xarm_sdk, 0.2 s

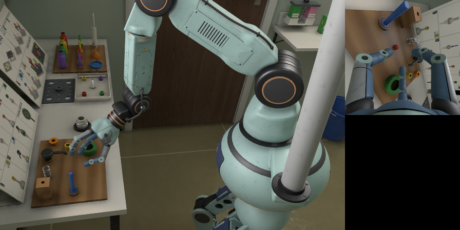R 505 113 76, 56 51 -65, 83 -41 39, 49, tips 0 -33 147, 28 16 147, -28 16 147. Base. Camera 142 754 835, 10 -77 -63, -97 -21 10
arm.set_servo_cartesian([504.8, 112.7, 76.0, 149.4, -40.6, 84.8])
arm.set_gripper_position(293)
arm.move_thumb(0.0, -32.9, 146.7)
arm.move_index(27.6, 15.9, 146.6)
arm.move_middle(-28.3, 16.5, 146.5)
base.move(0.0, 0.0, 0.0)

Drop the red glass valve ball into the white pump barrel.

arm.set_servo_cartesian([500.1, 123.0, 58.9, 150.0, -40.4, 84.9])
arm.move_thumb(0.0, -33.5, 146.7)
arm.move_index(27.1, 15.5, 146.0)
arm.move_middle(-28.5, 16.2, 146.5)
